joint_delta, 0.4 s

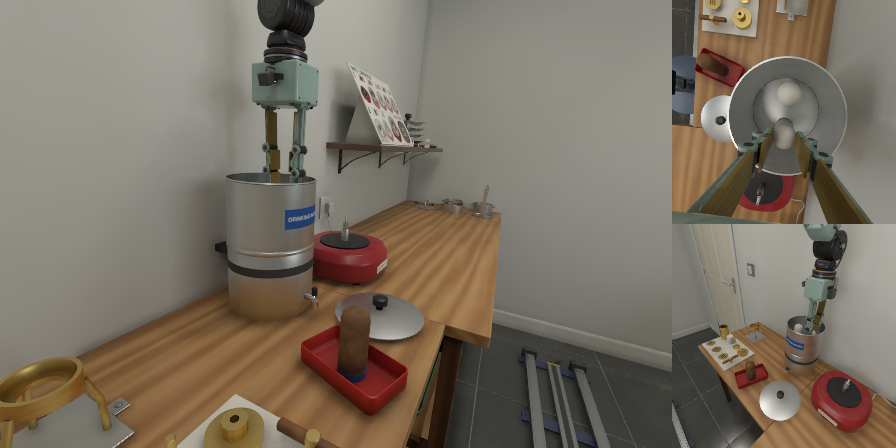R joints 7 40 93 0 47 84, 850 -108 280, 0 0 -100, 100 -2 0, 43. Torso joints 164. Camera 414 471 372, 44 -86 -25, -88 -47 6

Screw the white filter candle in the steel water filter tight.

R501502497505505821491
